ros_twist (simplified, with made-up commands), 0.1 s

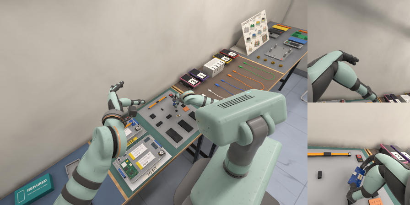R 520 -389 48, 33 23 -91, 59 -81 1, 29, tips 14 12 91, 13 69 92, 5 37 53. L 392 45 563, 7 -93 -37, -97 2 -24, 81, tips 13 10 103, 18 -89 104, 3 -89 105. Base. Camera 58 286 942, 48 -49 -73, -76 -64 -7

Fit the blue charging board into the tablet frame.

right_twist: {linear: {x: -0.013, y: 0.058, z: 0.008}, angular: {x: -0.03, y: -0.01, z: 0.70}}
right_gripper: {position: 0.014}
right_thumb: {thumb_x: 0.000, thumb_y: 0.000, thumb_z: 0.000}
right_index: {index_x: 0.000, index_y: 0.000, index_z: 0.000}
right_middle: {middle_x: 0.000, middle_y: 0.000, middle_z: 0.000}
left_twist: {linear: {x: 0.000, y: 0.000, z: 0.000}, angular: {x: 0.00, y: 0.00, z: 0.00}}
left_gripper: {position: 0.081}
left_thumb: {thumb_x: 0.000, thumb_y: 0.000, thumb_z: 0.000}
left_index: {index_x: 0.000, index_y: 0.000, index_z: 0.000}
left_middle: {middle_x: 0.000, middle_y: 0.000, middle_z: 0.000}
cmd_vel: {linear: {x: 0.000, y: 0.000}, angular: {z: 0.00}}
